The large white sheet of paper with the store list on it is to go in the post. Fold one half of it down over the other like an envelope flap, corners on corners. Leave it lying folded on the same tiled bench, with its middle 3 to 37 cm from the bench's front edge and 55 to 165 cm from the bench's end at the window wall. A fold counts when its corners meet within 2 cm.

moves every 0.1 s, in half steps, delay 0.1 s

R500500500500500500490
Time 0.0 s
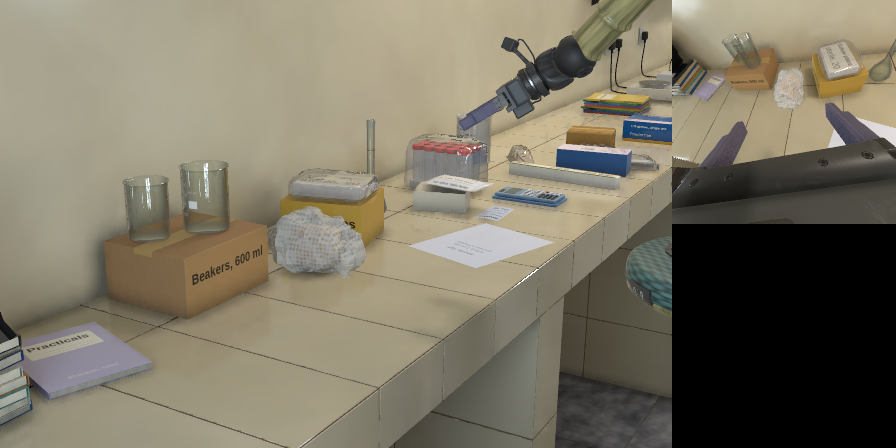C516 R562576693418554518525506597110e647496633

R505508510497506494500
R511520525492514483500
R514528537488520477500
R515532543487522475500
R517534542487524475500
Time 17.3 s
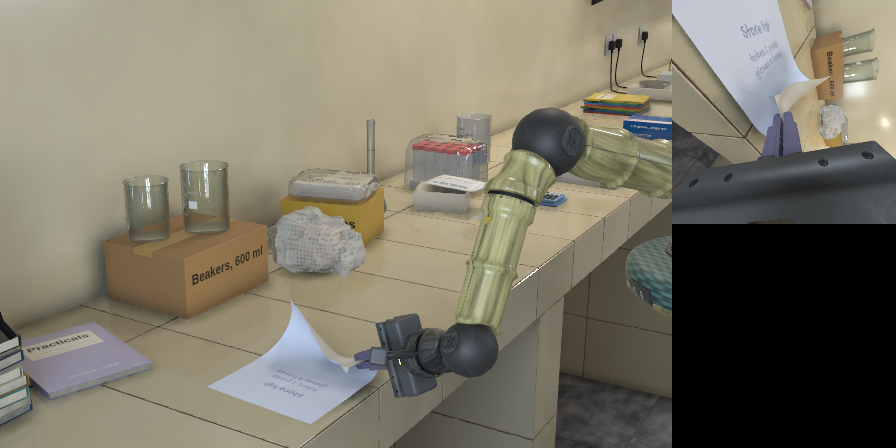C516 R508646581439537569475407528002e574562577

R500498500
hold
hold
R498500502
hold
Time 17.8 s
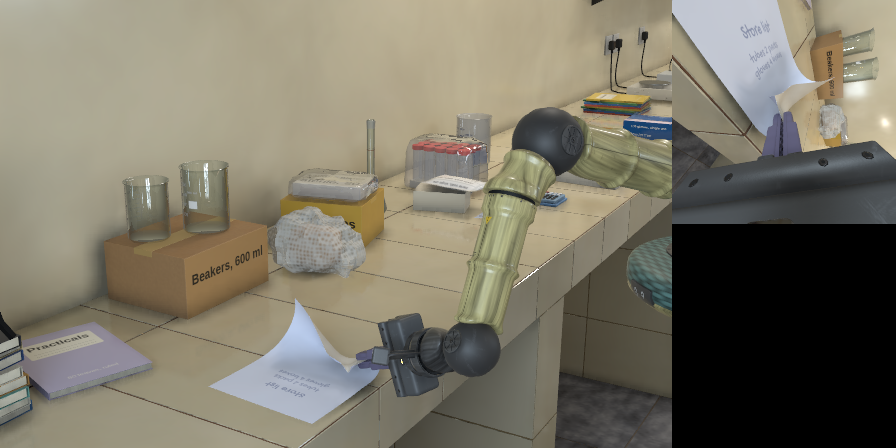C516 R508646581438537569476407528002e574562578

hold
R520480520504502516500
R540462536505506530500
R546458537500510534500
R540464536496514535500
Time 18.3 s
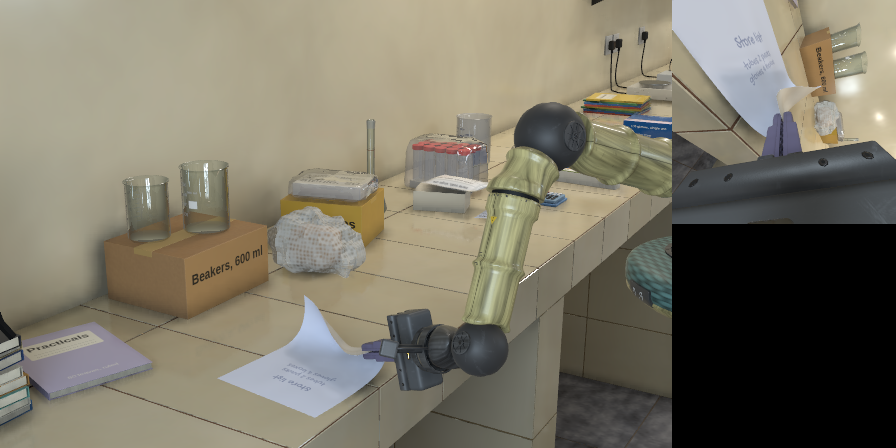C516 R512642586436529571486405527002e576559577

R532472533491516533500
R527474529489520529500
R525476530487522528500
R523480528485520530500
R519484526483518530500
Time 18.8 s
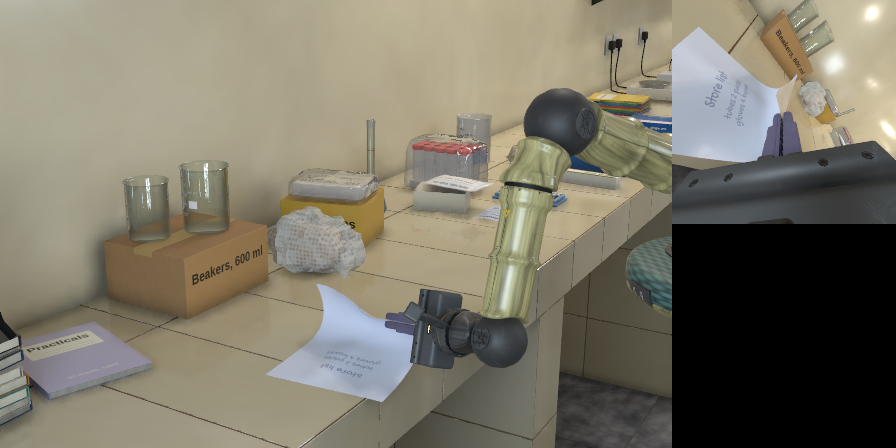C516 R521633596442517580523409536002e578554576

R521486524483518528500e497488514
R523484524483518528500
R523488524483518528500
R523488524481516528500
R522490522483514526500
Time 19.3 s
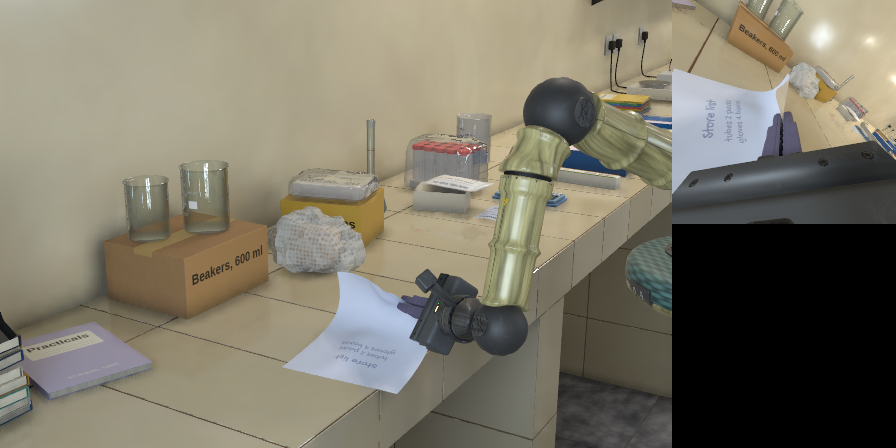C516 R527630602451517586552426544002e579550579

R514494515490510517500
R505498506
hold
hold
hold
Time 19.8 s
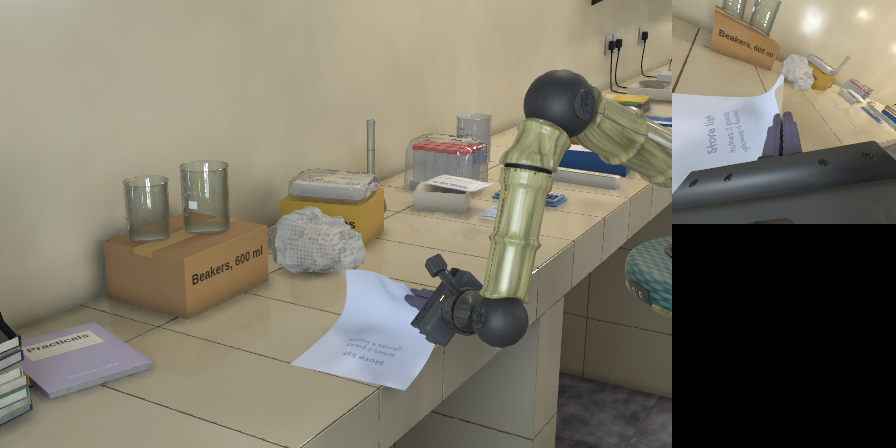C516 R529629604454517587561435545002e579549580

R502498500
R498500500
R496500502
hold
hold
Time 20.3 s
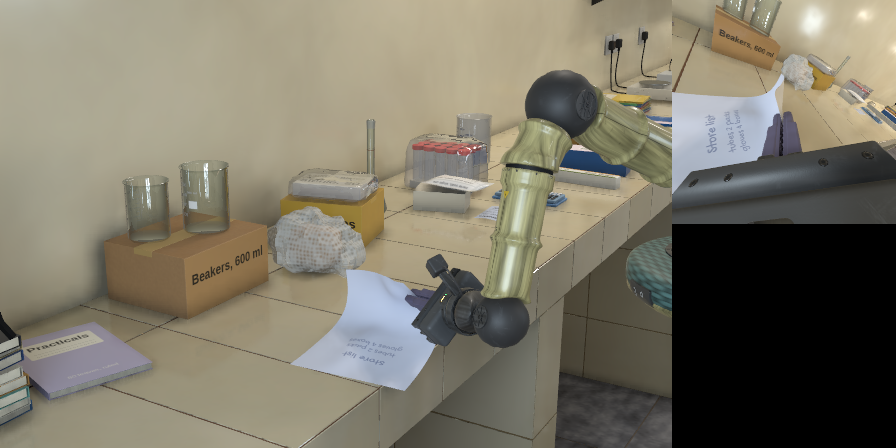C516 R529629604454517587561435545002e579549580

hold
R500498498514494497500
R498494496527490493500
R495494494533490490500
R495494494533490490500
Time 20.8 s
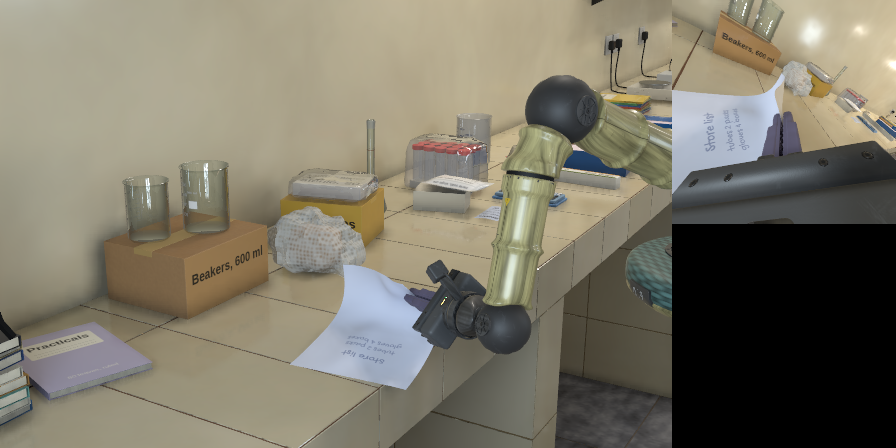C516 R528628604451508587557427539002e579553576

R498494496533490488500
R495494494533490486500e498526484
R493496493533490484500
R493496493532492483500e509520473
R493496493532492483500e516520464
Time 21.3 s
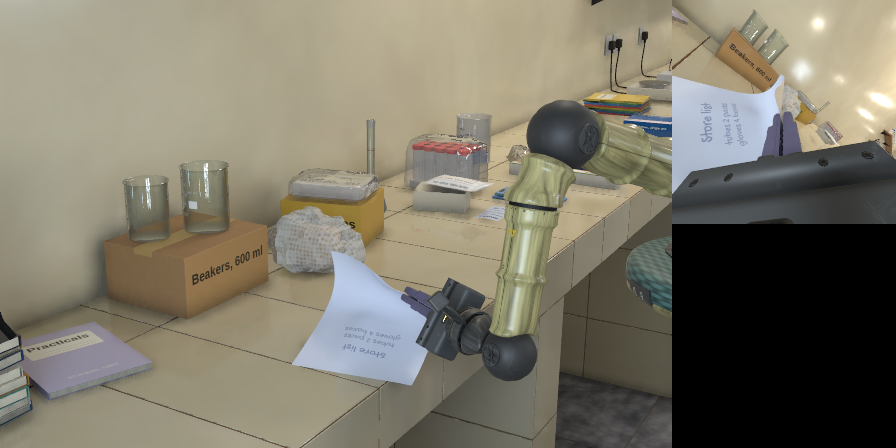C516 R527627603443489581544412518002e580561570

R493496493530494481500e513518472
R493498495528496479500
R491498495528496479500
R491498495528498477500
R491500495528500475500
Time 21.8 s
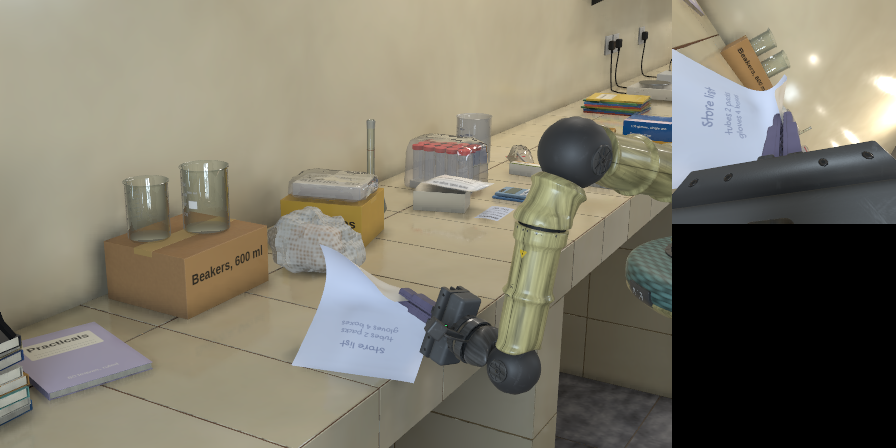C516 R525626600436478574526404494002e582564565

R491502495525502473500
R493502495523502473500
R493504495523504473500
R495504494523504471500
R492508497521506472500e496500504
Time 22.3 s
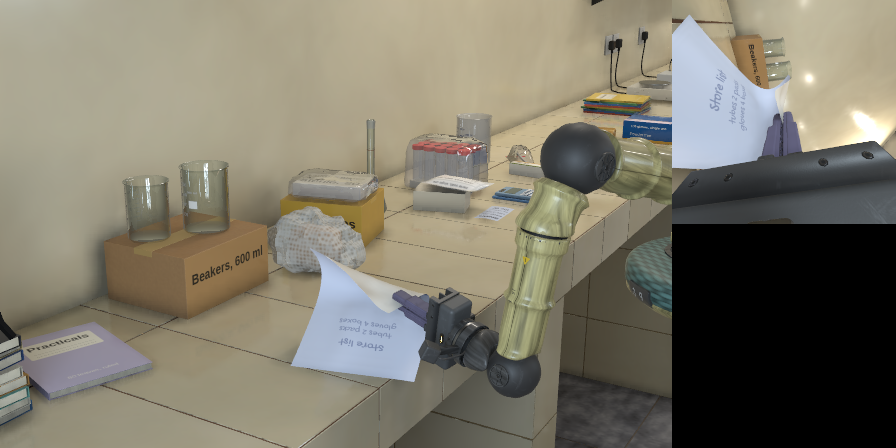C516 R523627599433478571503404473002e583565564

R488510499519508472500e495498507
R490512499521508470500e494502505
R491510495521508470500
R493512495517508470500
R494512497515508472500
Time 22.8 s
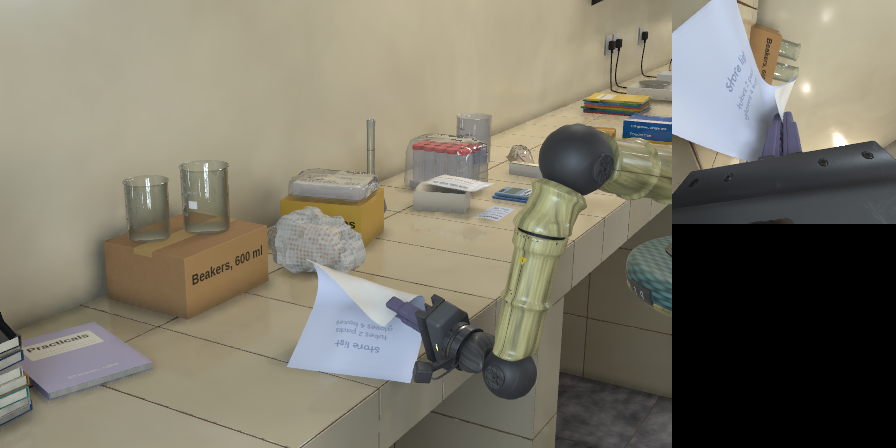C516 R520629598432482571475414455002e582566565

R496506498510504483500
hold
R502498498
R502498498
hold
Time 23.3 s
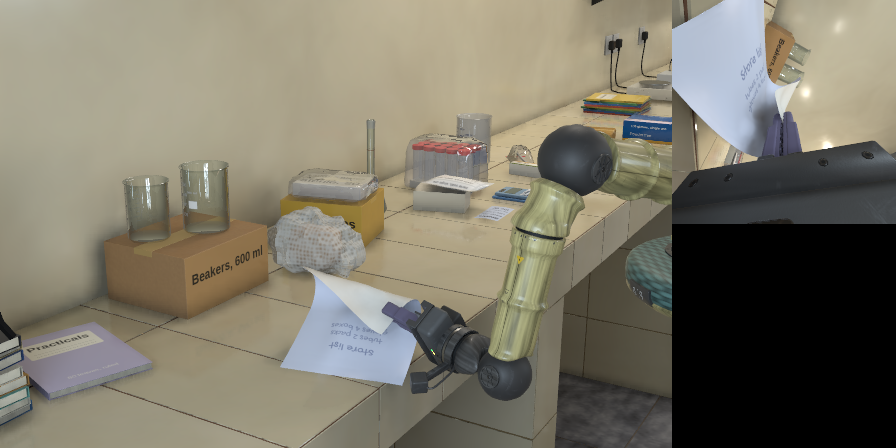C516 R519631597433486573462422450002e581566564

hold
hold
R501500494
hold
hold
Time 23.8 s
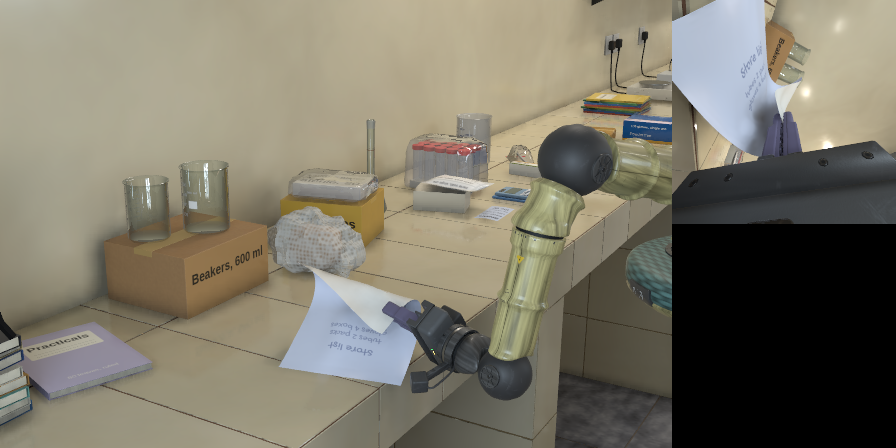C516 R519631597433486573463422450002e582566564

hold
hold
hold
R498514498502502496500
R496528496503502492500
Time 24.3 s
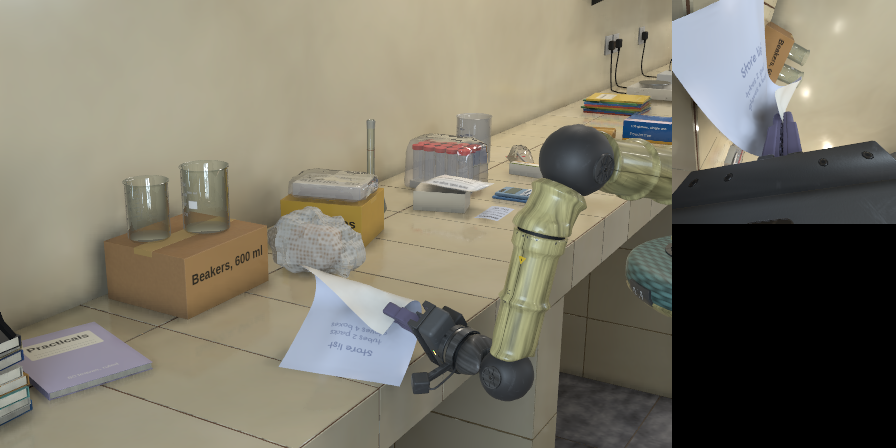C516 R519631597433486573463422450002e582566564

R497534494503502490500
R495532494503500490500
R492534497503500490500
R492532499503502490500
R496518498
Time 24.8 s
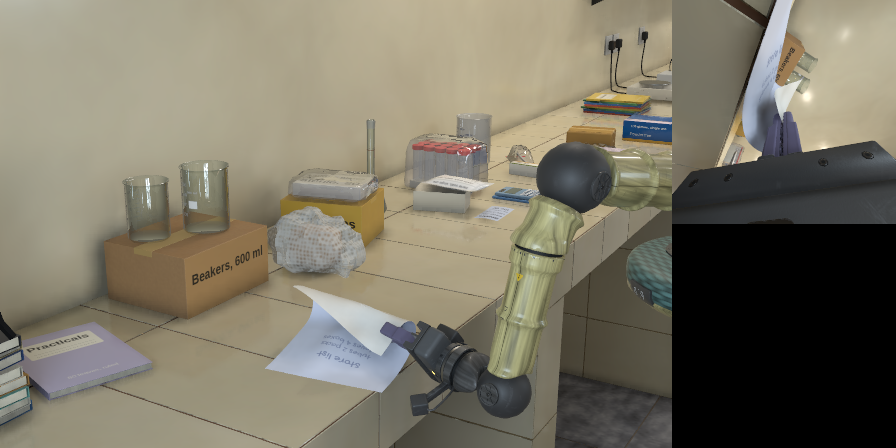C516 R518640595432490573456427448002e581572563

hold
R500500500
hold
hold
hold
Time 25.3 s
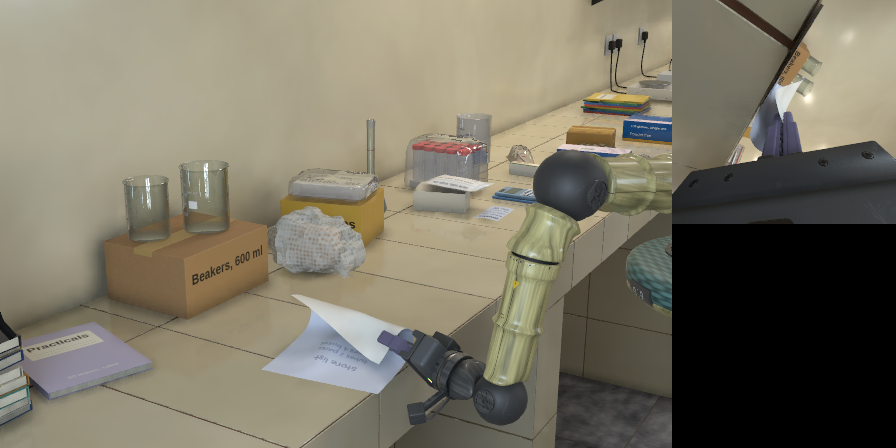C516 R517642595433491573453428448002e580574563

hold
R502498500
hold
R500500498
hold
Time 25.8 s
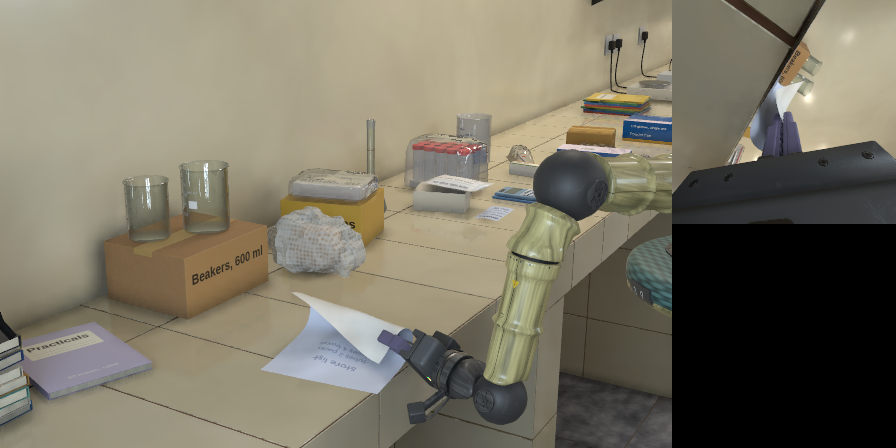C516 R517642595433491573453428448002e580574563

hold
hold
R500474500491498513500e499482508
R502446502485496528500
R502428504481496532500
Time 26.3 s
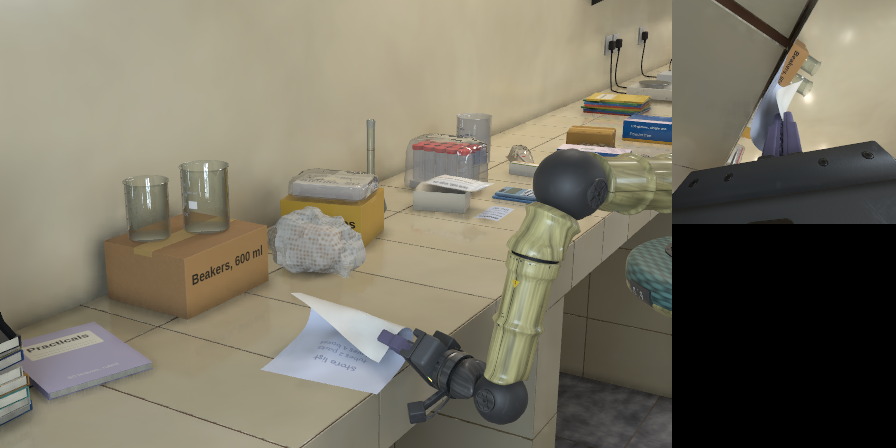C516 R517640595432490573457425450002e580573564

R502420502483496532500
R502412500487496528500
R498408500490498523500e515440512
R492410497494498517500e516440516
R489410495495498513500e520442516
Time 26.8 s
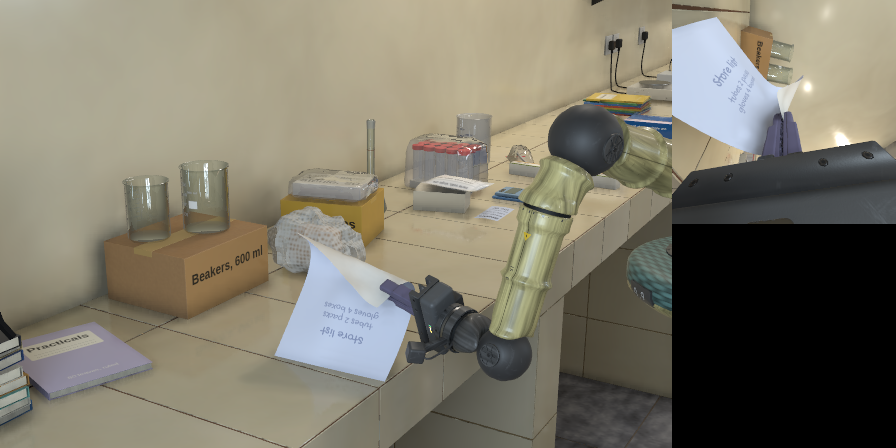C516 R518618595433482572481410460002e585557566

R489410491497500510500e524442516
R487416489499500506500e522450516
R491448493
R498482496500498502500
hold
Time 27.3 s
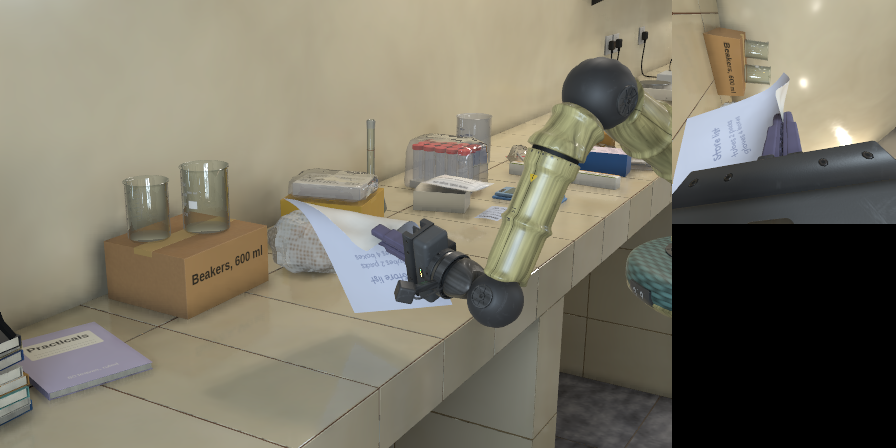C516 R515597593434480572487408463002e590543570

R500500500
R502500500
R504498502
R502498500
R498500498
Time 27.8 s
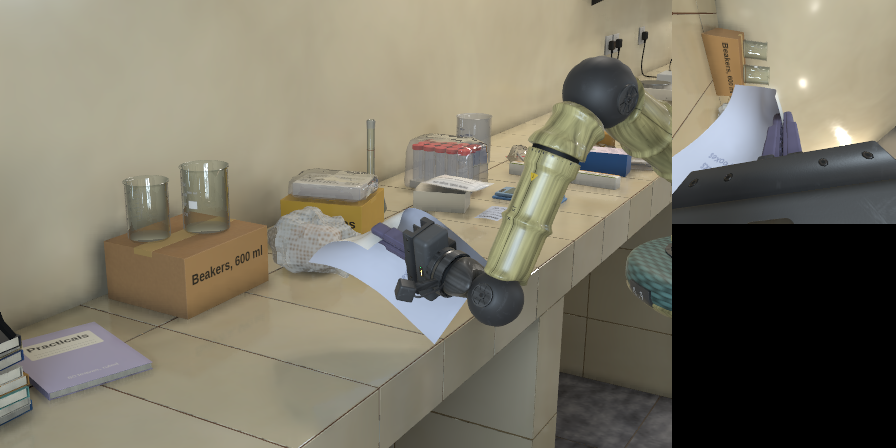C516 R515597593434479572488408462002e590543570

R498500496
hold
hold
hold
hold
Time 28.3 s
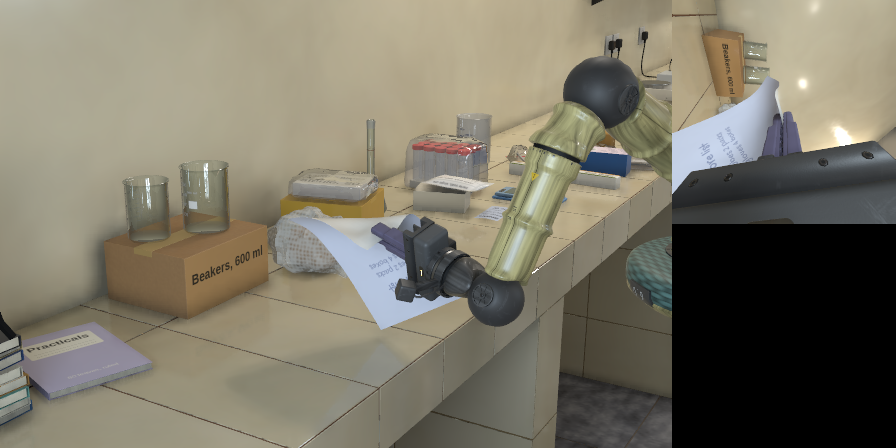C516 R515597593434479572488408462002e590544570

hold
hold
hold
hold
hold
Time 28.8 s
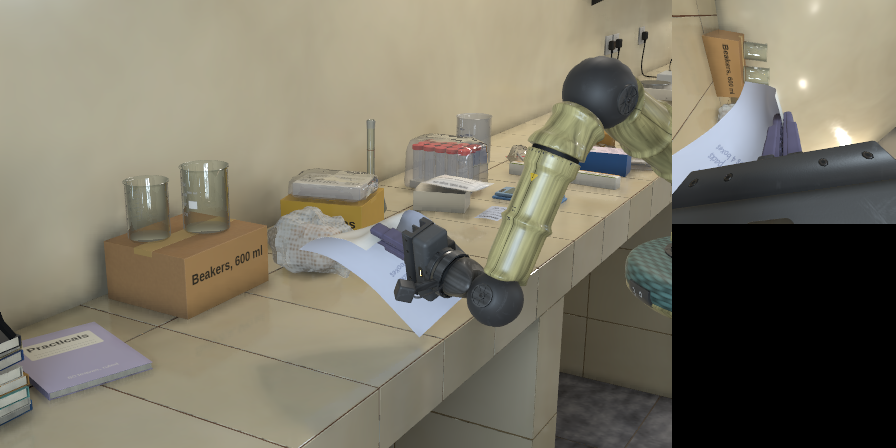C516 R514597592433479572488408462002e590544569

R504498504
R500500504
R498500504
hold
hold
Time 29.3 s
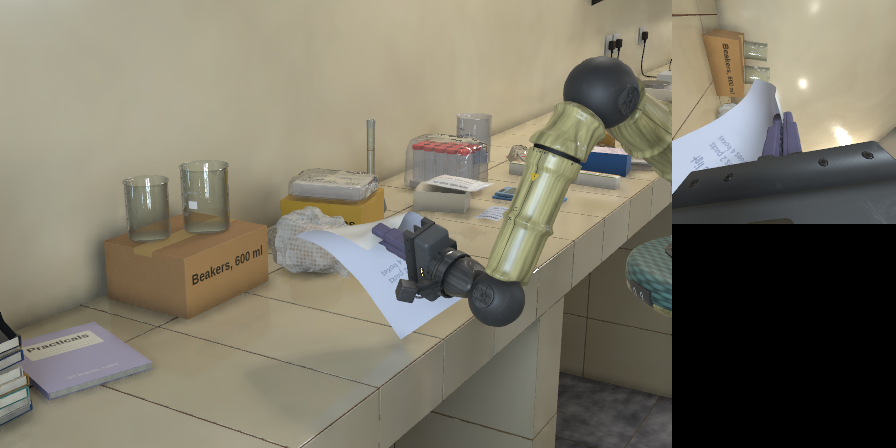C516 R515597593434479572488408462002e590543570

R500500500
hold
hold
hold
hold
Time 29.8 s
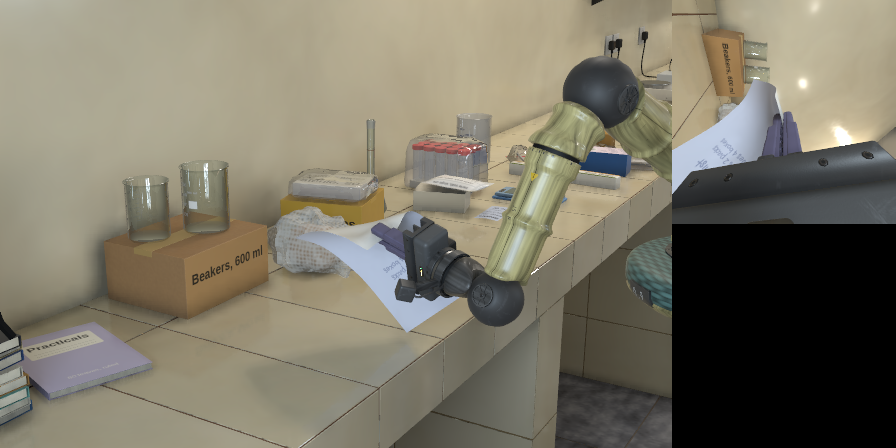C516 R515597593434479572488408462002e590543570

hold
R502498498
R500500496
hold
hold
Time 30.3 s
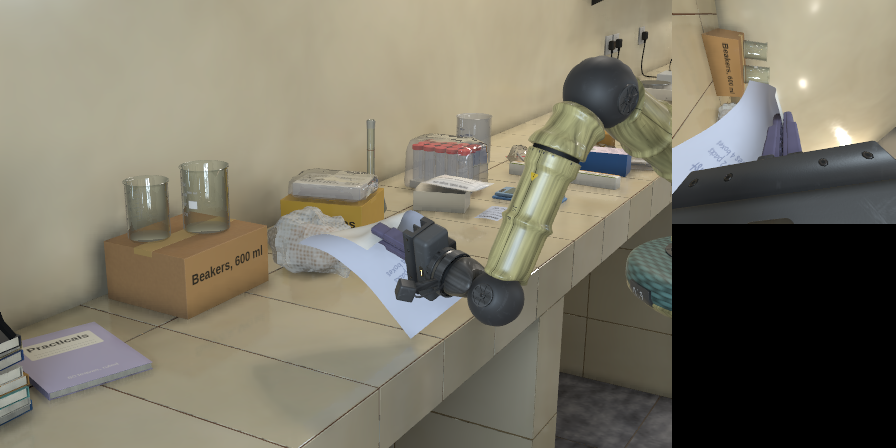C516 R515597593434479572488408462002e590543570

hold
R500500500
hold
hold
hold
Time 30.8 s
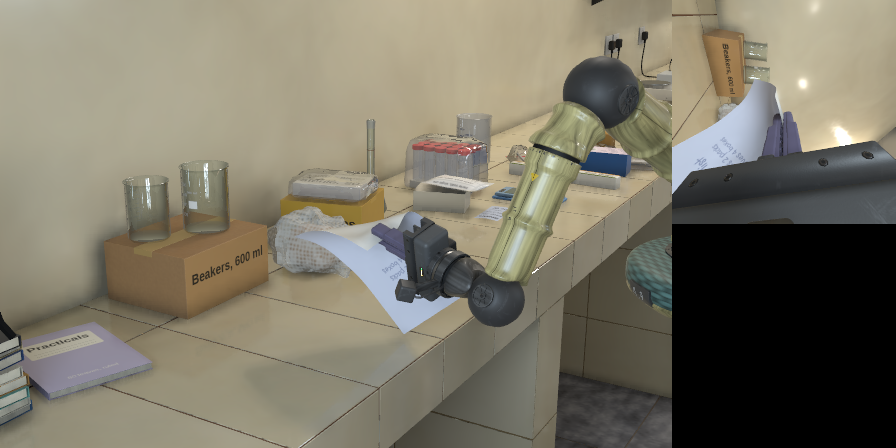C516 R515597593434479572488408462002e590544569

R500498502
R500498502
hold
hold
R498500502
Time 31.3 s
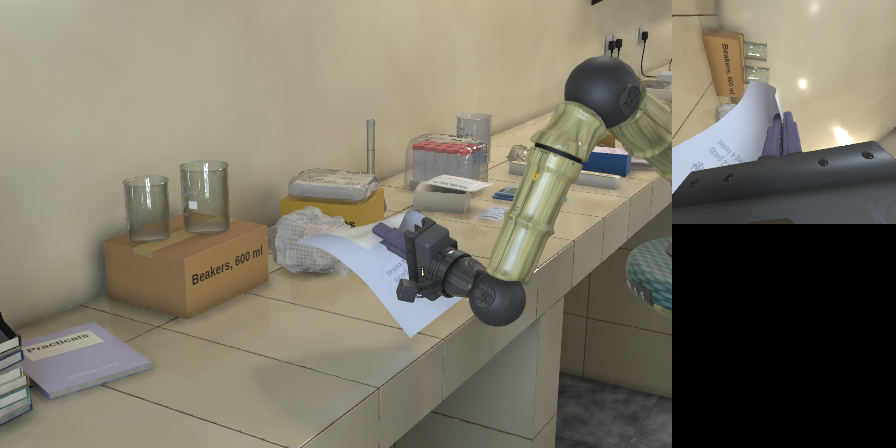C516 R515597592433479572488408462002e590543569

R498500502
hold
hold
R500500500
hold
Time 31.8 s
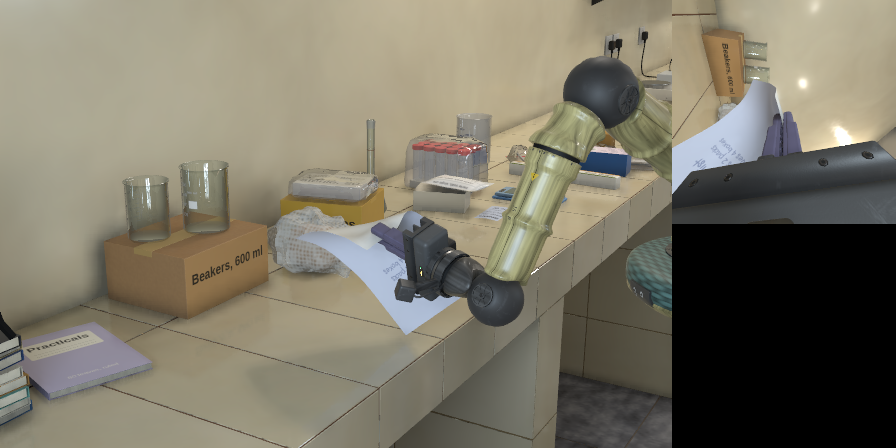C516 R515597593434479572488408462002e590544570

hold
hold
hold
hold
hold
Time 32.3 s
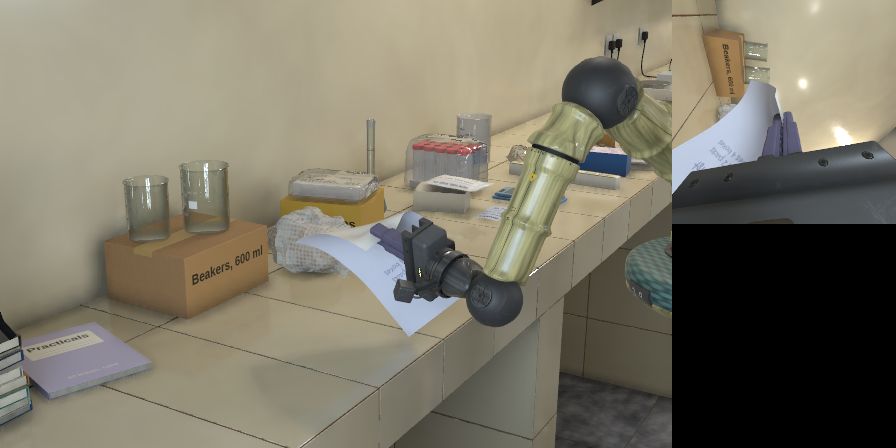C516 R514597593434479572488408462002e590544570

hold
hold
hold
hold
hold
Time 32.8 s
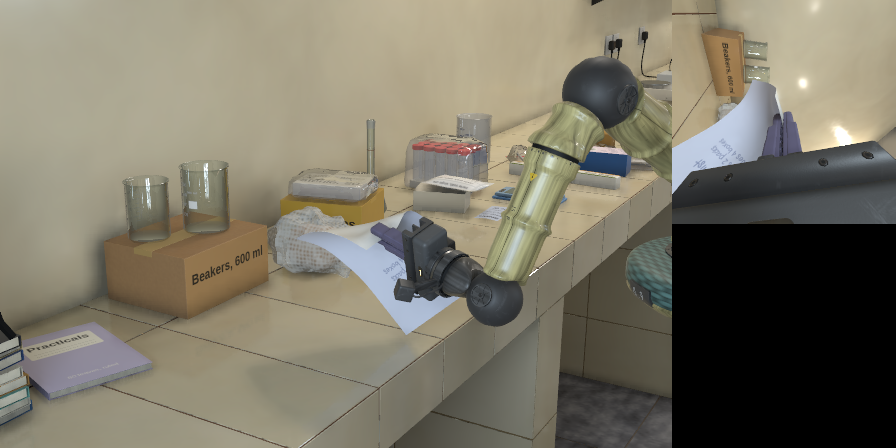C516 R515597593434479572488408462002e590544570

hold
hold
hold
R495520476493488507500
R489542455487478513500
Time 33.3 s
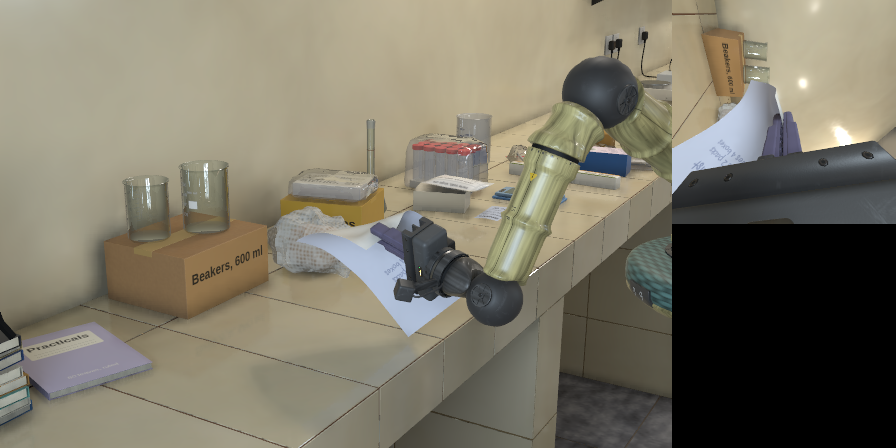C516 R514598593433479572489408463002e590544570

R496554446485474514500
R501560454483476512500
R505566467483480510500e488542483
R507568473483482508500
R514568476483482506500
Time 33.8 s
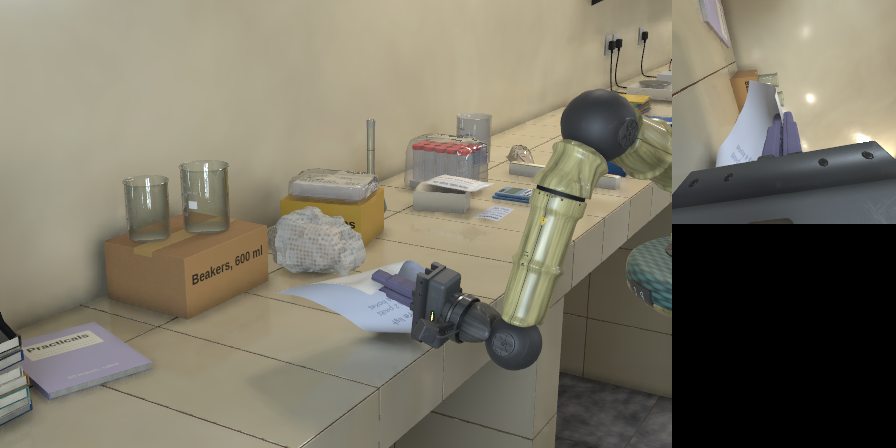C516 R514614580421481559507403477002e588554563

R518568480482484502500
R519568486484488500500
R517566492485490496500e489532495
R522560498487492491500e488526501
R522556498487492489500
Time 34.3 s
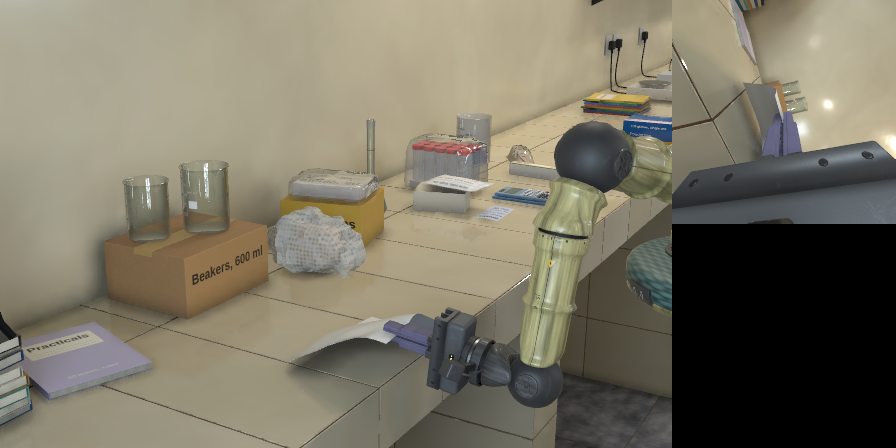C516 R518632576415489551508401492002e586564560

R522556498489492489500
R522554498493494491500
R520550500495496492500
R516546502
R511538505e492532499
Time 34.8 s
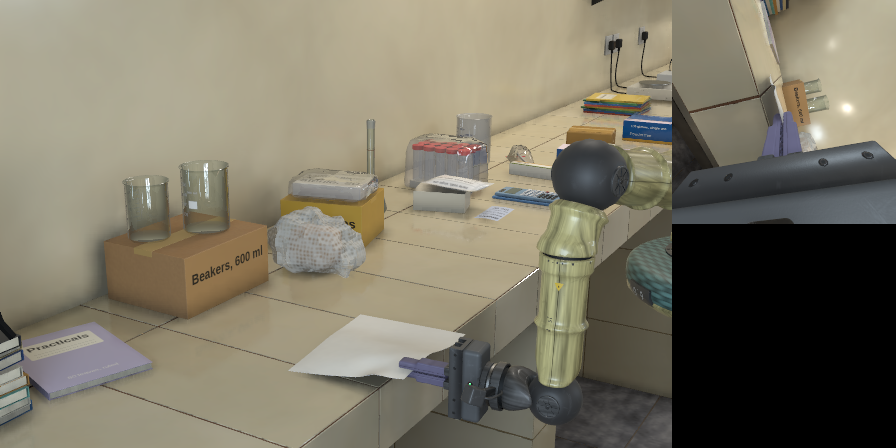C516 R524648576411500546500400500002e585572558

R507532507
R503518508
hold
hold
hold
R500500500
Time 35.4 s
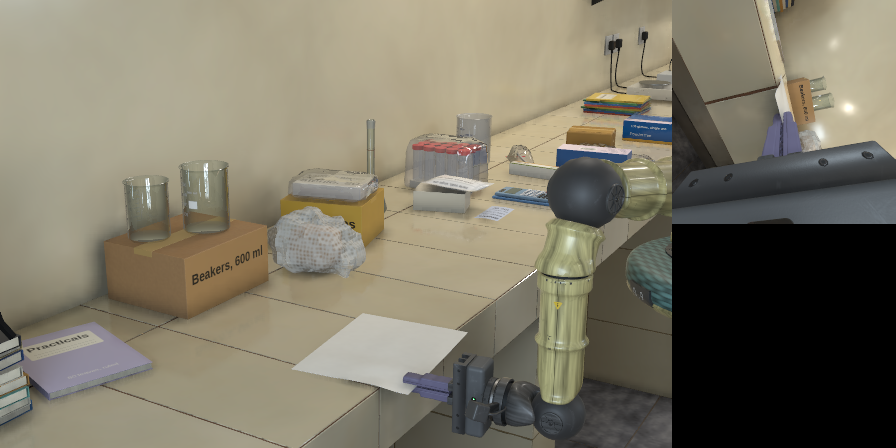C516 R525653577411500546500400500002e584576558

R500500500500500500540
R502500500500500500540
R500498500500500500540
R500498500500500500540
R500500500500500500540
R500500500500500500522
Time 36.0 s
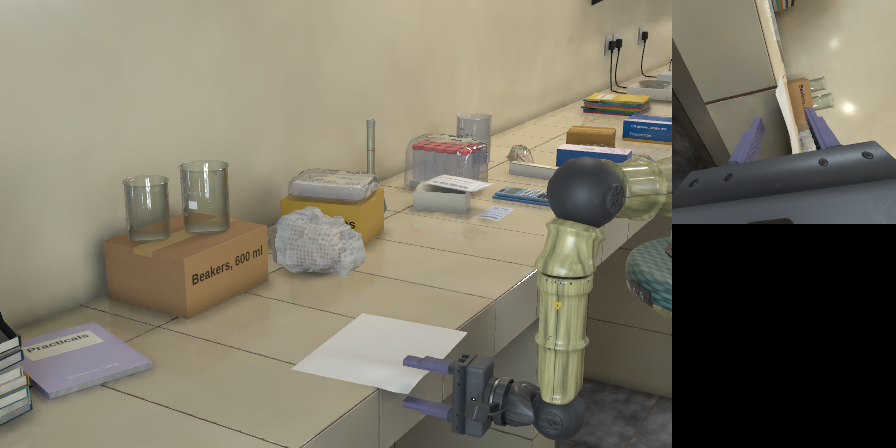C516 R525652577411500546500400500068e584576558

hold
hold
R515496494496502498500
R538492482492506497500
R550486475485510496500
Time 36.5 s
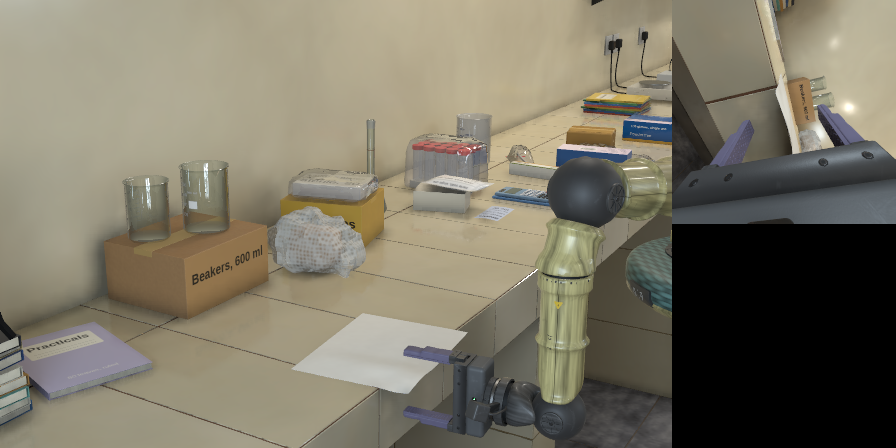C516 R526652577412501547500400501090e584575558

R546480477479514494500
R531472489475518493500
R516466500473522491500
R509462507471524489500e490432543
R507460507471522489500
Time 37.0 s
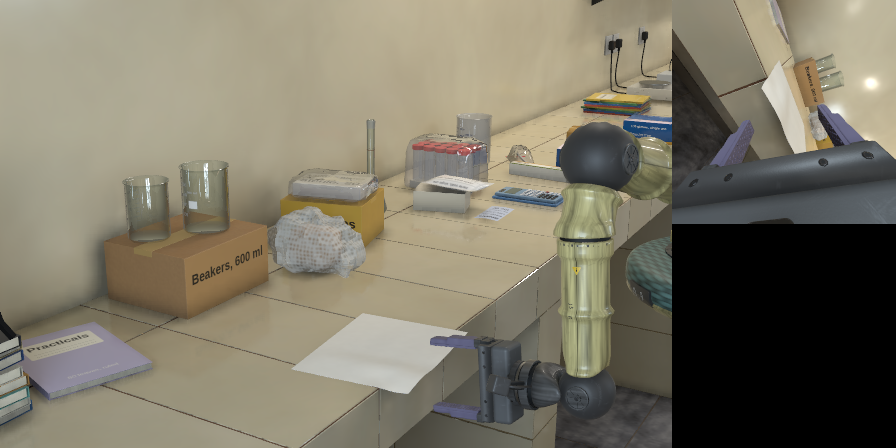C516 R536645573421519558495403524090e587558562

R505460508471522491500
R505462506471522491500
R507464505469522491500
R507464505469524491500
R503470506471524489500
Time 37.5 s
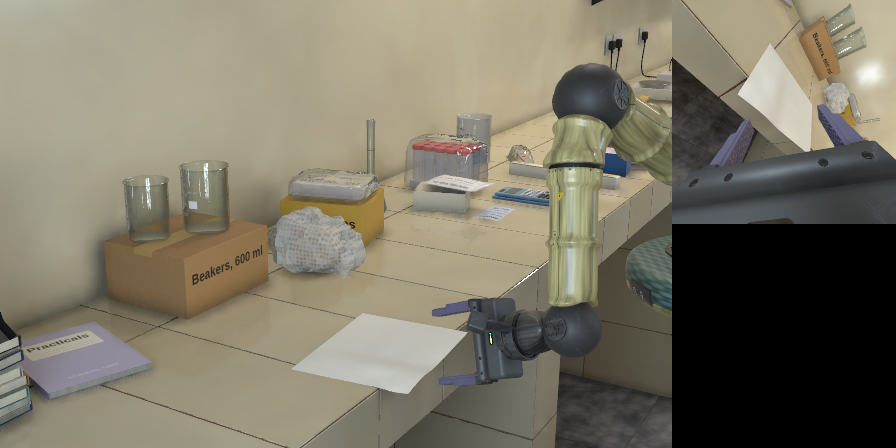C516 R538636574435540564494413549090e587544572

R499478508471522489500
R499484510471522491500
R501488512471522491500
R499492514469522489500
R494494521469522489500
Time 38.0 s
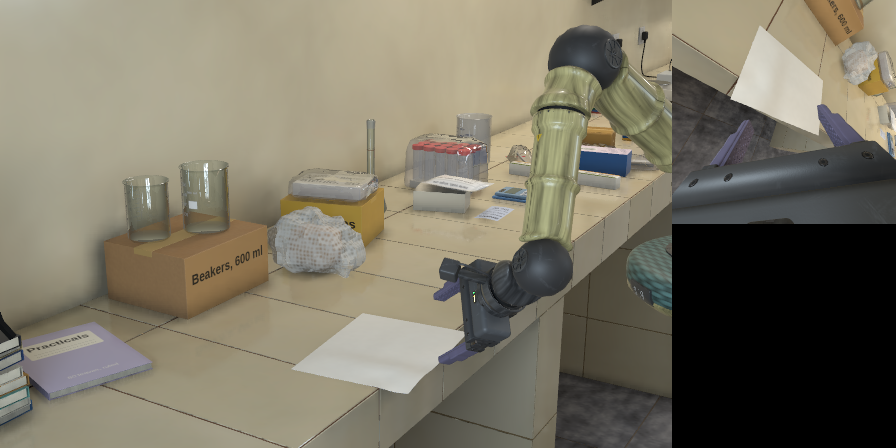C516 R538631577453564561499430572090e587534585

R491494527471522489500
R489494531471522491500
R487494534469522491500
R484496538471522489500
R480498538471522489500e490494573
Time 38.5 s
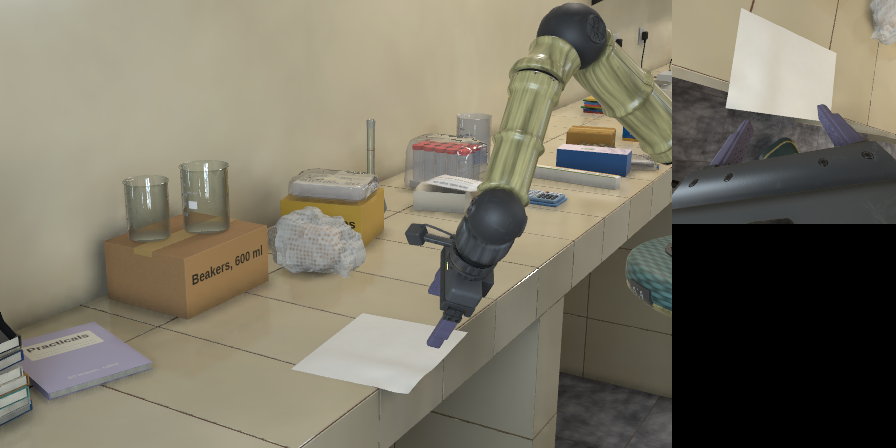C516 R535630585474585546512456589090e586527605

R478500539469524491500e488498576
R478502539469524491500
R474508537471522489500
R468518538471520489500
R460530538469522491500
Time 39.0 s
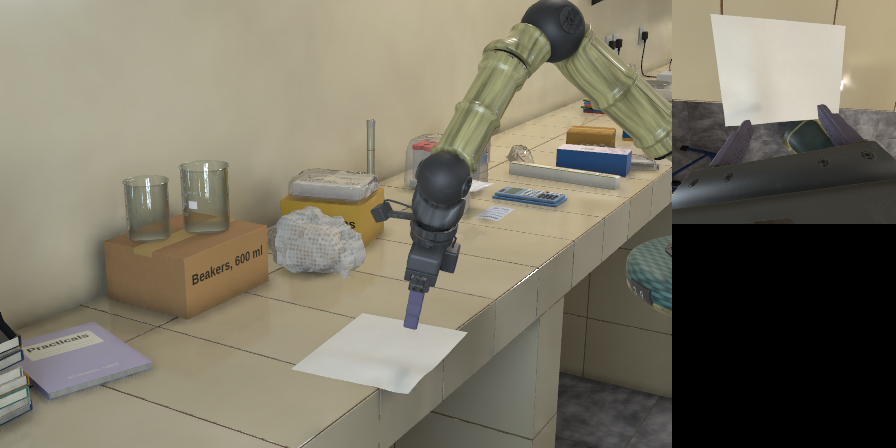C516 R529631595490597524529480594090e581529624

R456538541469522491500
R450544543469522491500
R459538532477518492500
R482518518490508497500
hold
